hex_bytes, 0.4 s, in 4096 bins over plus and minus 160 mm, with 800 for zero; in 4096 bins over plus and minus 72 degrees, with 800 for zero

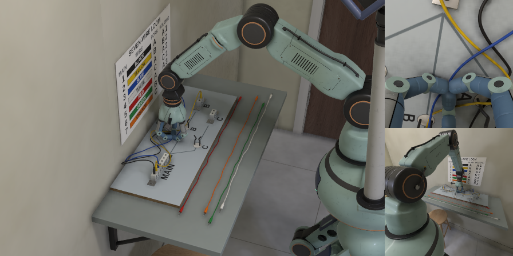R -47 1242 1560, 0 100 0, -79 0 61, 0, tips 0 -8 133, 7 4 133, -7 4 133. Base. Camera 1254, 1 61 79, 100 -2 0

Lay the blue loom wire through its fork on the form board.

7D481F5C5800800800FFF8008008007F37F97FA80D7F97FA800800800
